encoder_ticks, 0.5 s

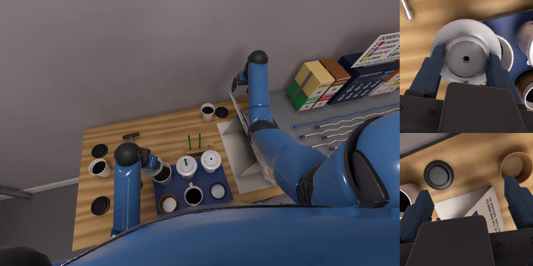R joints 18 38 68 2 -91 -7, 677 -398 210, 26 -4 -97, -18 -98 -1, 94. L joints -16 -9 128 1 -108 -6, 388 124 181, 19 -8 -98, -37 -93 0, 56. Torso joints 775. Base. Head -14 60. Camera 94 -16 884, 48 -12 -87, -25 -97 0
2250,2477,2822,2074,1014,1965,94,1870,1946,3510,2063,824,1983,56,775,0,0,2048,1886,2733

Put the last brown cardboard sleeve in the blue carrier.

2348,2462,2656,2099,1269,1910,94,1835,1916,3523,2056,838,2016,52,775,0,0,2048,1886,2733
